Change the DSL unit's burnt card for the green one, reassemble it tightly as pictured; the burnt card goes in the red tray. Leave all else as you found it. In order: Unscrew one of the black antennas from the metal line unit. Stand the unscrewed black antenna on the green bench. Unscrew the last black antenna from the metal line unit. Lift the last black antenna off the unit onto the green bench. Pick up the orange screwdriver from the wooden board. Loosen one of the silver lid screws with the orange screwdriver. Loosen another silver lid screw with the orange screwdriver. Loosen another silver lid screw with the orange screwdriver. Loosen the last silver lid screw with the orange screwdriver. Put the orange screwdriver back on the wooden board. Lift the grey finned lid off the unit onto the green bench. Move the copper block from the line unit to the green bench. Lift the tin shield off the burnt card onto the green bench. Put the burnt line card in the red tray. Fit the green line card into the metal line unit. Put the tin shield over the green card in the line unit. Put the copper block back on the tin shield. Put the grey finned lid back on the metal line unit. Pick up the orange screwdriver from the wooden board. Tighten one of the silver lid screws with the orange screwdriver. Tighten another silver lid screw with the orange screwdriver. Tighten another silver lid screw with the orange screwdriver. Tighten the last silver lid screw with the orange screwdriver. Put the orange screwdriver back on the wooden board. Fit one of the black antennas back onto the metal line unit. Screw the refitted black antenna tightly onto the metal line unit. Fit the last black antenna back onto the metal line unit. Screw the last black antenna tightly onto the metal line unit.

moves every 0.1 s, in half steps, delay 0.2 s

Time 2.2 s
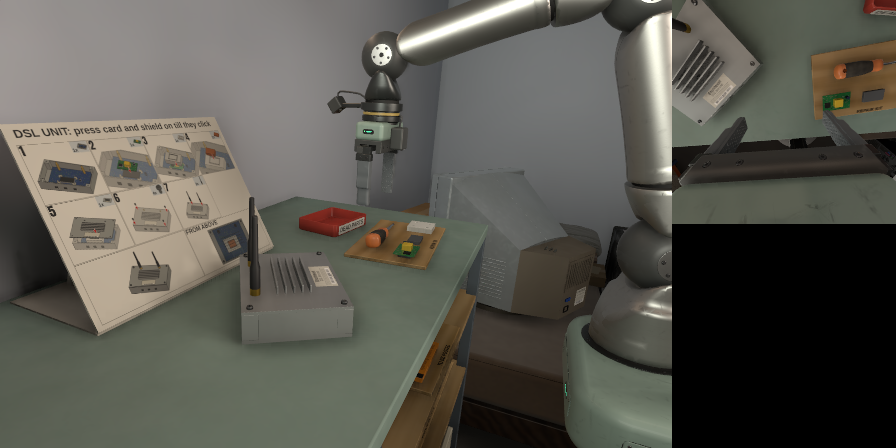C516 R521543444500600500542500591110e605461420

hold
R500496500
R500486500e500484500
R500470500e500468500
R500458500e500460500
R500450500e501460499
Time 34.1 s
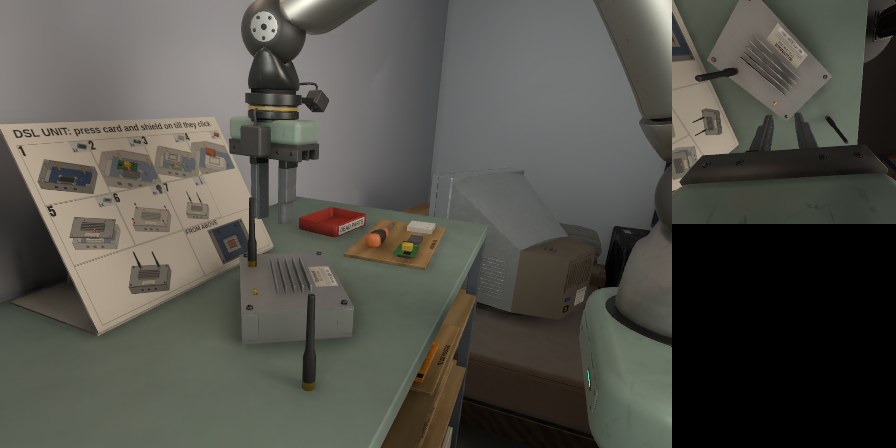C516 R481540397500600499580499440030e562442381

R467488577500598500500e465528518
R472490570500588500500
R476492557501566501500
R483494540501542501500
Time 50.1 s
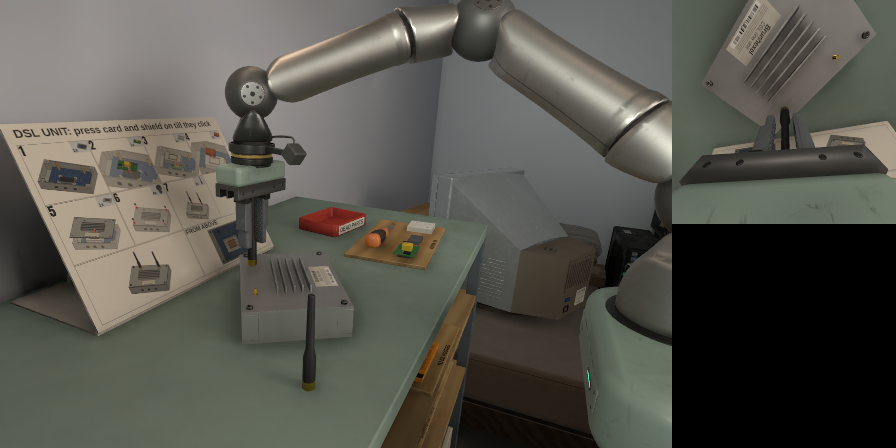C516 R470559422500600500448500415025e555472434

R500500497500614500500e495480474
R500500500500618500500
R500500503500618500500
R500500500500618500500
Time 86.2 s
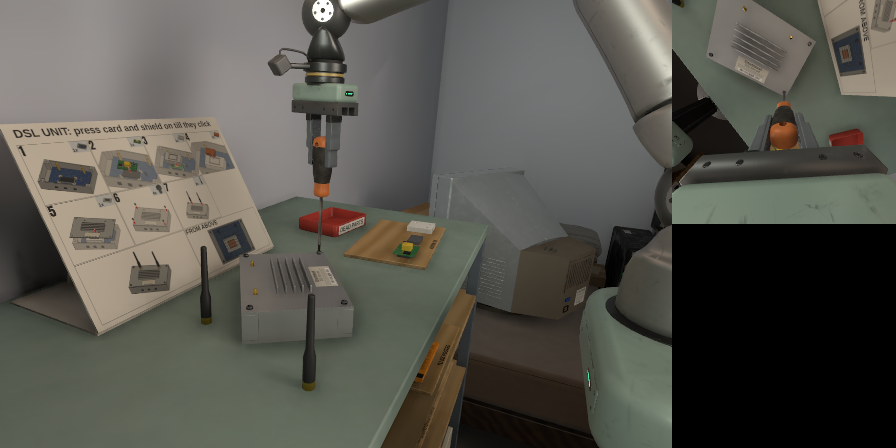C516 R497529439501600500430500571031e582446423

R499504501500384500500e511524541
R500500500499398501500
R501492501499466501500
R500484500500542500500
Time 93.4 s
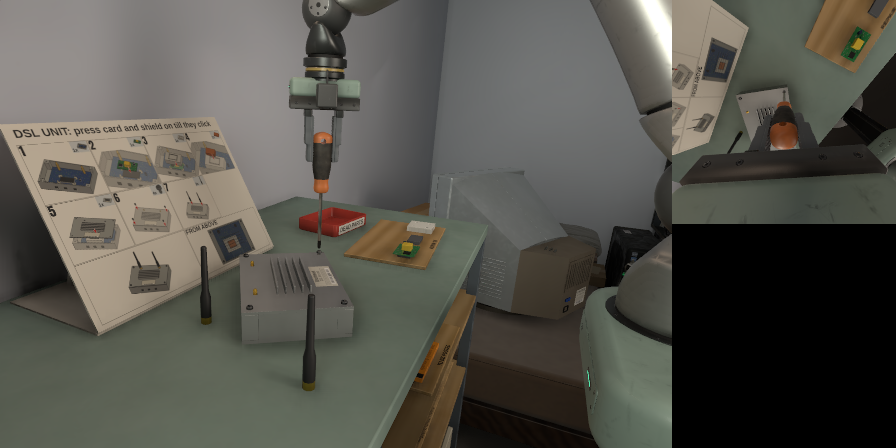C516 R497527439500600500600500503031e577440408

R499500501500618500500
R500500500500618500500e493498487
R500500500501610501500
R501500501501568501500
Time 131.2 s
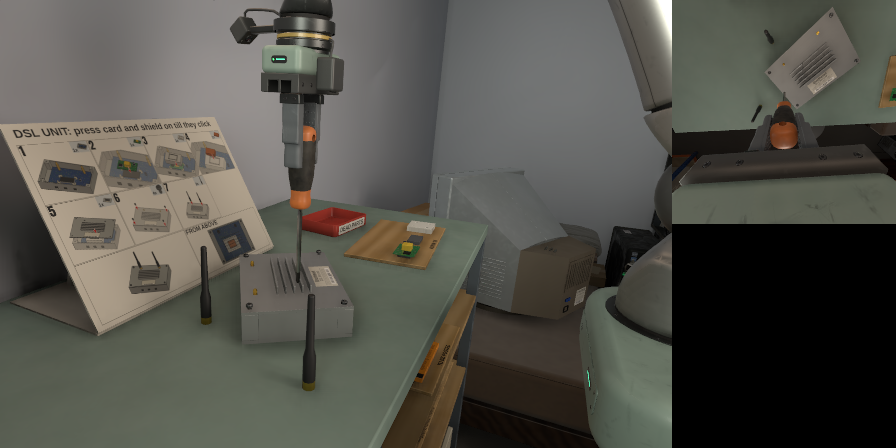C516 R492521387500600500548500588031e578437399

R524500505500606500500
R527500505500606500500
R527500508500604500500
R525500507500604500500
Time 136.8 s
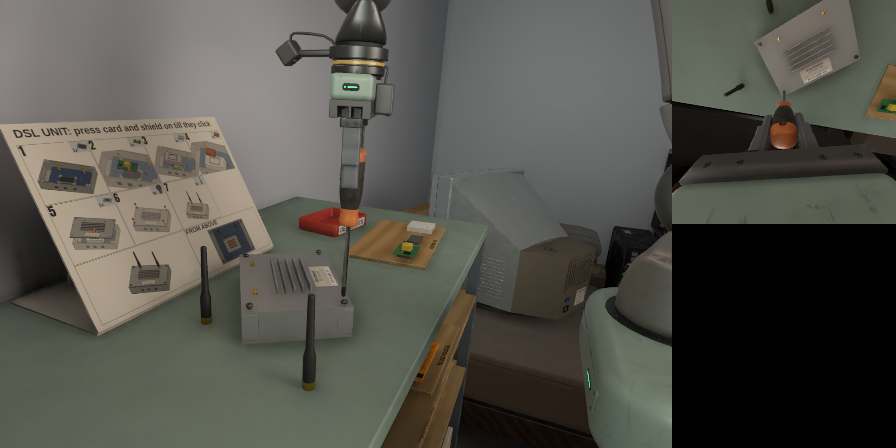C516 R507527390500600500516500599031e591432394

R499500499500616500500
R497500500500616500500
R499500501499618501500
R499500501499618501500e500498497
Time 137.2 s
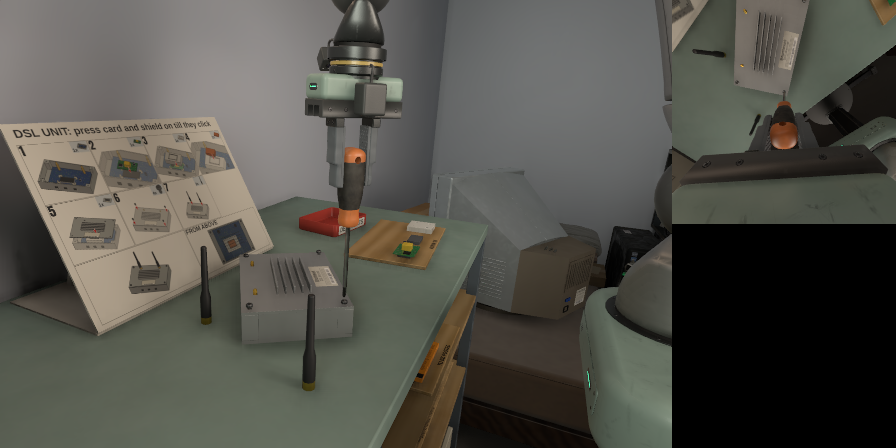C516 R507527390500600500592500539031e590432390

R499500501500618500500
R500500503500618500500
R500500500500608500500
R500500500500568500500
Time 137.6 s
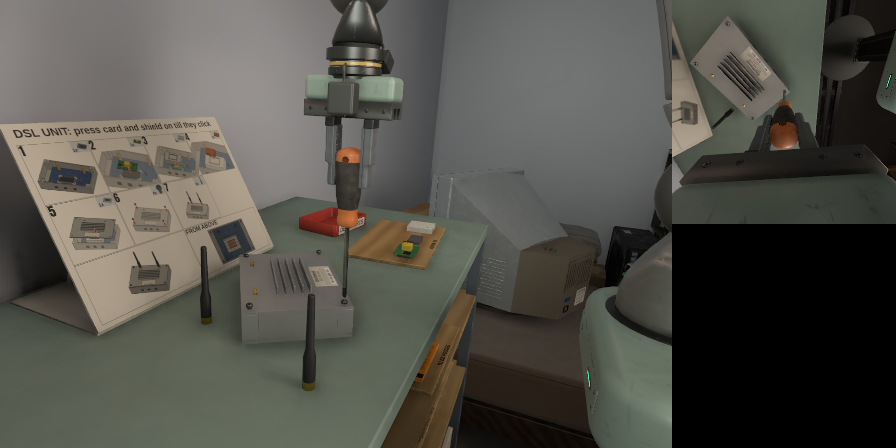C516 R507527391500600500592500462031e589431389

hold
hold
R500498500500500500500
hold
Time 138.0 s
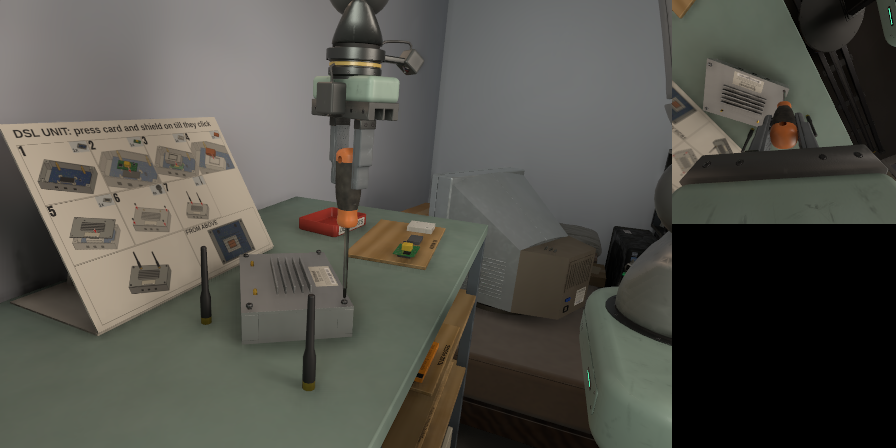C516 R507527391500600500561500421031e589431388

R500500500
R501510501
R501518501
hold
hold
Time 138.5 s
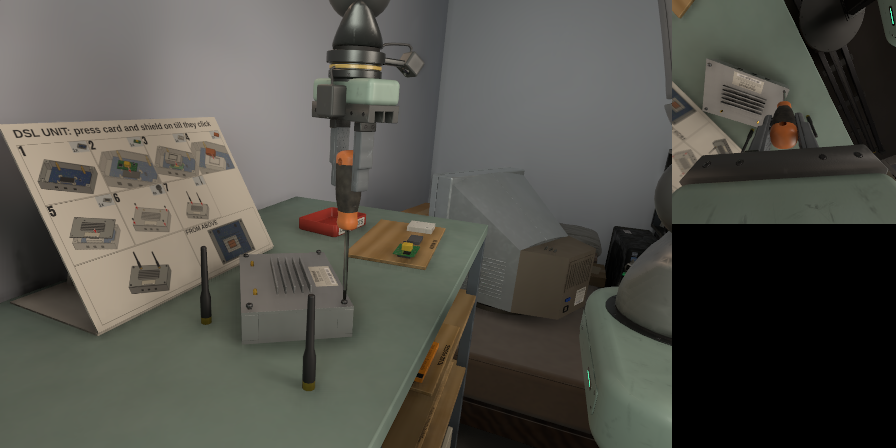C516 R507528391500600500561500421031e589431388

R500506500501452499500
R500506497501404499500
R501506499500388500500
R501506499500384500500e501502516
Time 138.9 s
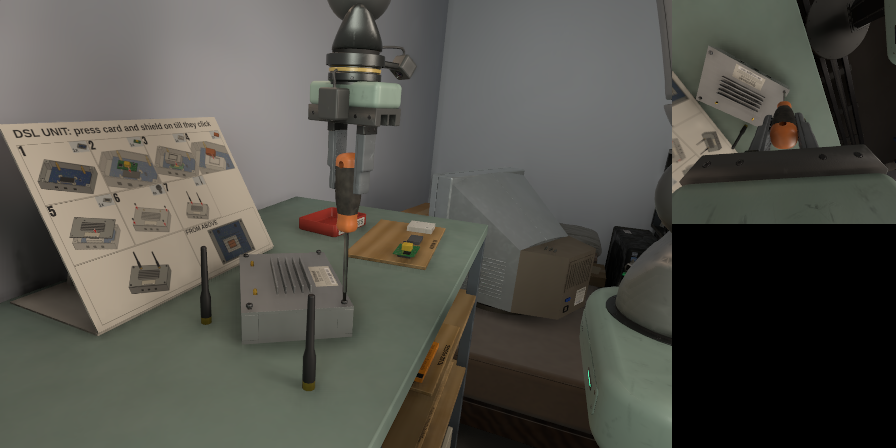C516 R507529391500600500579500438031e588431388

R500506500500384500500
R500506500500384500500
R501506499500384500500
R503506500501384501500
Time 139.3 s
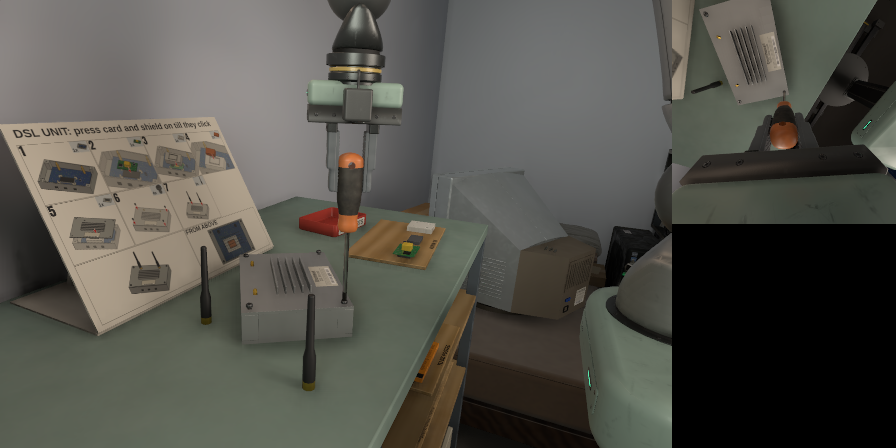C516 R507529390500600500600500509031e589432391

R501506501500384500500e503504521
R501506501500386500500
R500506503500384500500
R501506501501384501500e502506526
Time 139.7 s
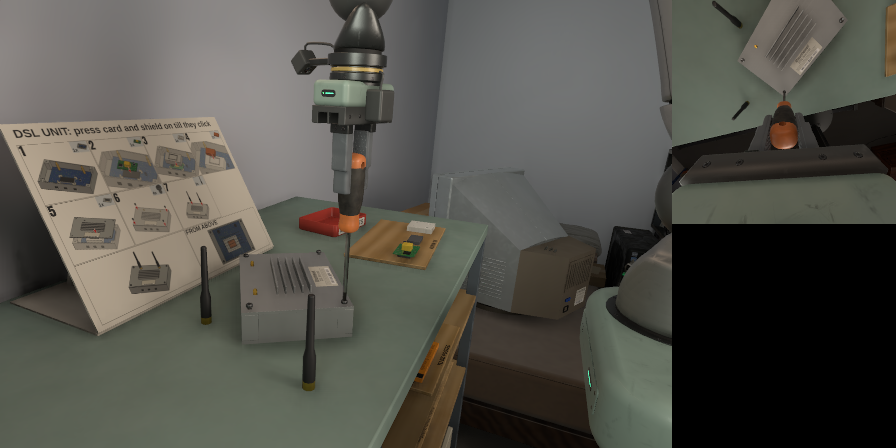C516 R507529390500600500548500588031e589432394

R501506501501384501500
R500506503499384501500
R499506501500384500500
R499506501500384500500e497516549
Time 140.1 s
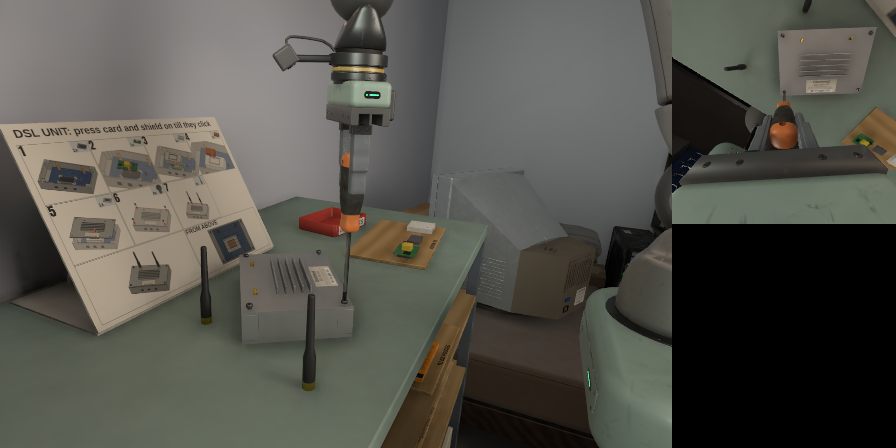C516 R508529390500600500474500596031e590433399

R500506503499386501500
R500506503499386501500
R499506501499384501500e493530566
R497504500500384500500
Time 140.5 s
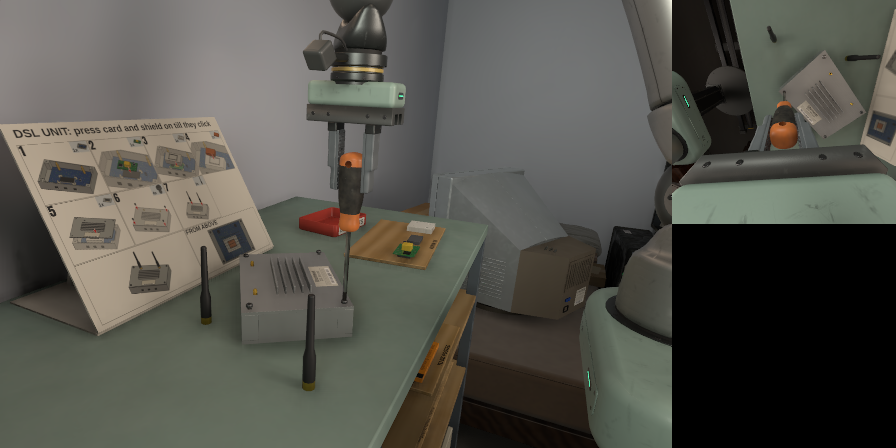C516 R507529391500600500405500532031e589436408

R499504501497384500500
R499500501499398501500
R499492501499466501500
R500484500500542500500
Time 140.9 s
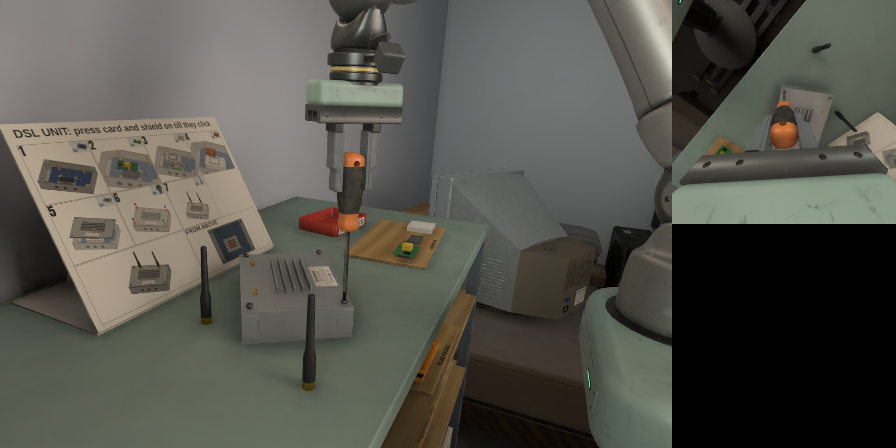C516 R507529391500600500414500449031e588443422

R503486497500590500500e513468450
R501496499500610500500
R500500500500616500500
R500500497500616500500
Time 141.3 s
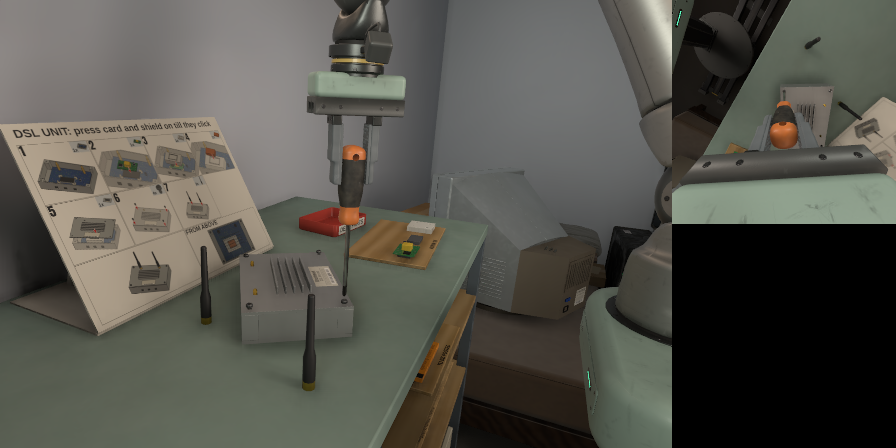C516 R507526391500600500401500483031e589441419

R501500499500616500500
R501500499500618500500
R500498497500618500500e500488462
R499498499500616500500
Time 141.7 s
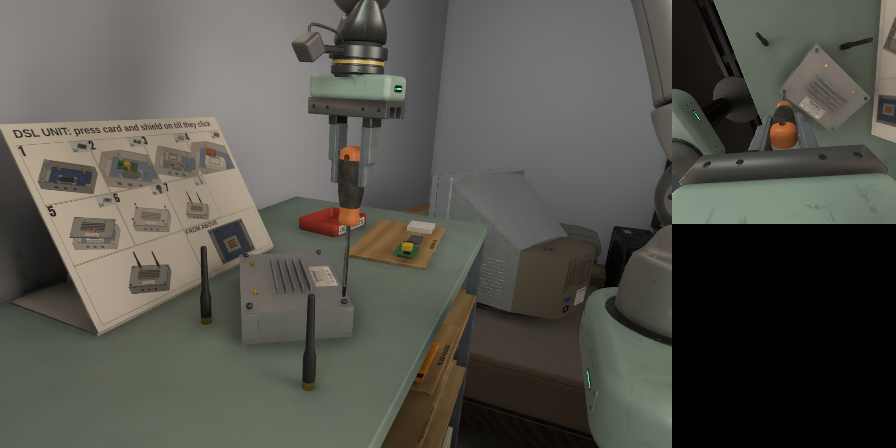C516 R507527391500600500425500566031e590435405

R499500501500616500500
R500500497500616500500
R499500499500618500500
R497500500500618500500
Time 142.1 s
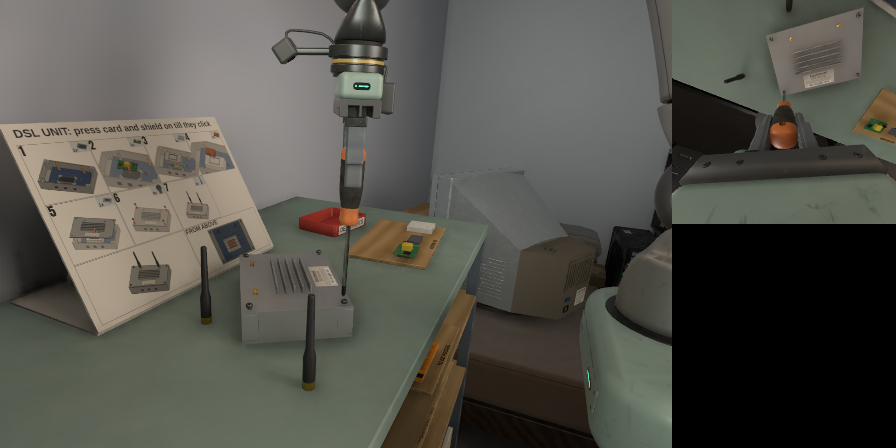C516 R507527390500600500505500600031e590432397

R499500499500618500500
R500500500500618500500e499498490
R499500501500616500500
R497500503500616500500
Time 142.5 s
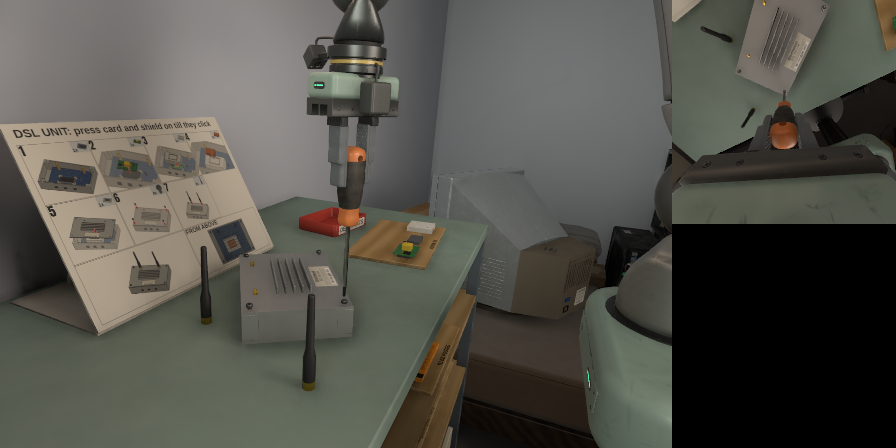C516 R507527390500600500574500567031e590432392

R497500500500618500500
R500500500500618500500
R500500503501618501500
R500500503501610501500
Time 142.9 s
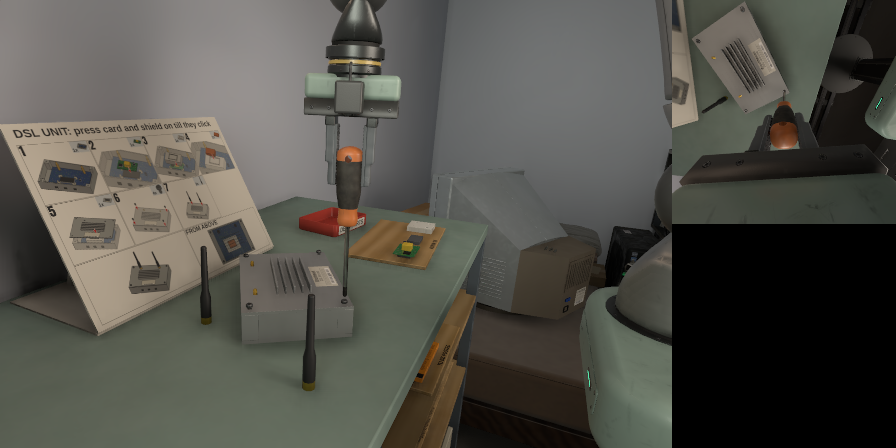C516 R507527390500600500596500473031e589431390

R500500500500568500500
hold
hold
R500500500500500500500
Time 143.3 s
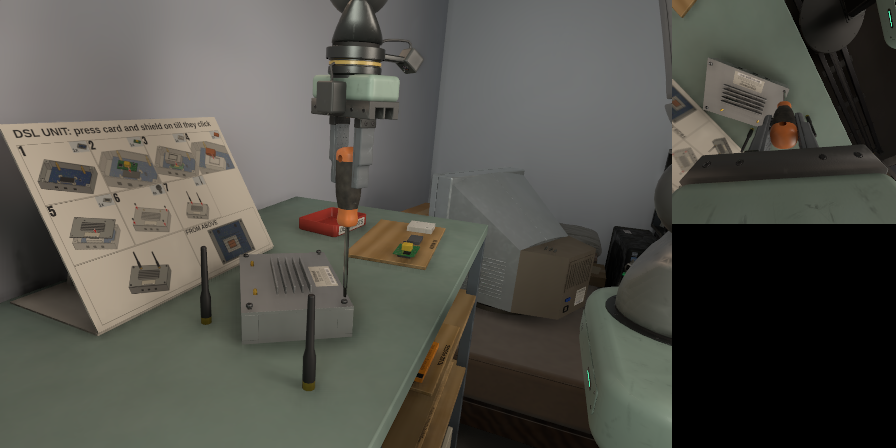C516 R507527391500600500562500421031e589431387

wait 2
R500508500
R500516500500492500500
R500512500500452500500e497504514
R501506499500410500500
